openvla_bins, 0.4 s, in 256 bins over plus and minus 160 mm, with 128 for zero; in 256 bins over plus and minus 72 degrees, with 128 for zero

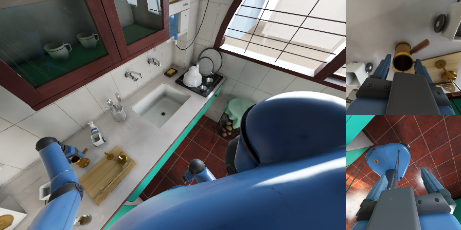R 116 386 774, 0 60 80, 88 -39 29, 94. L -612 278 780, 0 60 80, 91 -34 25, 66. Base. Camera 1703, 0 -60 -80

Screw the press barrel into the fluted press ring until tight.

128 128 128 128 128 128 255 128 130 131 128 91 78 113 128 128 128
